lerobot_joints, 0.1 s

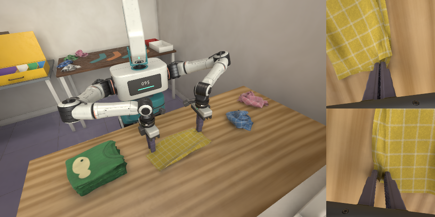R joints 104 29 -97 103 -79 87 -22, 431 -94 814, 1 0 -100, 100 8 1, 17. L joints 116 44 -112 110 -74 80 -34, 428 195 814, 0 -1 -100, -100 7 0, 2. Torso joints 194. Base. Camera 960 -233 1450, -75 31 -59, 42 91 -6
{"right_j1.pos": 103.8, "right_j2.pos": 29.3, "right_j3.pos": -97.0, "right_j4.pos": 103.3, "right_j5.pos": -78.8, "right_j6.pos": 86.9, "right_j7.pos": -21.9, "right_grip.pos": 13, "left_j1.pos": 116.0, "left_j2.pos": 44.5, "left_j3.pos": -112.4, "left_j4.pos": 109.8, "left_j5.pos": -73.8, "left_j6.pos": 80.3, "left_j7.pos": -33.7, "left_grip.pos": 1, "t1.pos": 194.4, "forward.pos": 0.0, "left.pos": 0.0, "turn_left.pos": 0.0}

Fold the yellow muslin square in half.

{"right_j1.pos": 103.6, "right_j2.pos": 29.1, "right_j3.pos": -97.2, "right_j4.pos": 102.7, "right_j5.pos": -79.0, "right_j6.pos": 86.8, "right_j7.pos": -22.2, "right_grip.pos": 10, "left_j1.pos": 115.8, "left_j2.pos": 44.4, "left_j3.pos": -112.6, "left_j4.pos": 109.6, "left_j5.pos": -73.9, "left_j6.pos": 80.3, "left_j7.pos": -33.8, "left_grip.pos": 0, "t1.pos": 194.2, "forward.pos": -0.1, "left.pos": 0.2, "turn_left.pos": 0.0}
